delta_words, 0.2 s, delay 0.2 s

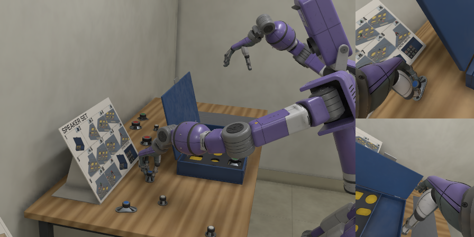R 289 375 1874, 0 100 0, -86 0 50, 96, tips 15 -12 123, 21 106 124, 4 106 125, -13 107 122. L -78 743 1501, 0 100 0, 77 0 -64, 19, tips 15 -30 124, 24 -65 125, 7 -64 125, -10 -40 63. Base. Camera 771, 1 32 95, 100 -4 0

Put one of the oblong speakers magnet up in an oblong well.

R right 0 L up 13 close 15t502482493i499508497m500509496r500500495
